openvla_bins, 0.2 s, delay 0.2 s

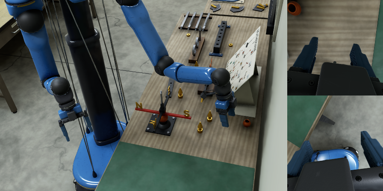R -277 163 1441, 29 91 31, -91 36 -20, 94. L 372 102 1469, 28 79 55, -52 61 -60, 64. Base. Camera 1214, -9 -74 -66

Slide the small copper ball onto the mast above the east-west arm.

128 128 128 128 128 128 255 146 126 142 126 107 110 173 128 128 128
